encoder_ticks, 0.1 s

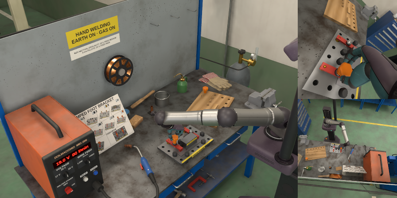R joints -67 73 -54 53 22 93 122, 510 338 109, 0 1 -100, -7 -100 -1, 34, tips 13 21 124, 24 69 125, 6 71 125, -10 43 55, -22 42 51. Torso joints 746. Base. Camera -436 1335 1332, 63 -54 -57, -67 -74 -5
1291,2878,1432,2650,2298,3104,3437,34,13,21,124,24,69,125,6,71,125,-10,43,55,-22,42,51,746,0,0,2048

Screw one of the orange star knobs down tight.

1292,2879,1433,2647,2296,3109,3433,34,12,20,124,24,71,125,6,73,125,-10,42,56,-21,42,51,746,0,0,2048
